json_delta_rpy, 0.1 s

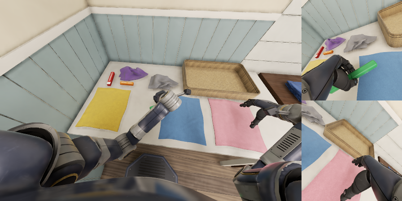R 402 -445 153, 0 0 -100, 100 -1 0, 96, tips 15 -12 123, 21 106 124, 4 106 125, -13 107 122, -28 104 102. L 468 -27 78, 8 -15 -99, -88 -48 0, 19, tips 15 -28 125, 20 -62 126, 4 -62 125, -13 -61 122, -27 -62 109. Base. Head 8 55. Camera 104 8 612, 57 8 -82, 14 -99 0

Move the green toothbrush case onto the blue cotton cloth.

{"left": {"position": {"x": -8.7, "y": -15.0, "z": -2.7}, "rotation": {"roll": -0.1, "pitch": -0.1, "yaw": -3.6}, "grip": 0.04}}
